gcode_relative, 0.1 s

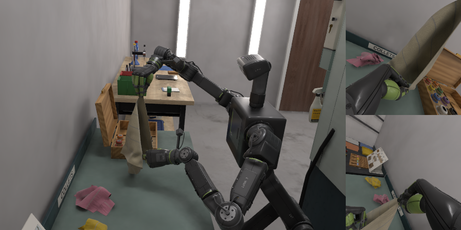R 529 6 404, 15 28 -95, 65 70 31, 0, tips 16 45 124, 23 50 126, 6 45 124, -10 43 56, -22 42 51. L 485 31 136, 30 -86 -41, -95 -32 -1, 0, tips 13 -39 125, 22 -48 125, 6 -49 126, -10 -40 63, -21 -39 57. Base. Camera 484 1286 792, -7 -93 -35, -100 5 7

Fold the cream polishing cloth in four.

T2 G91 G1 X0.3 Y0.6 Z-0.4
T2 M100 (little) -0.2 -0.1 -1.1
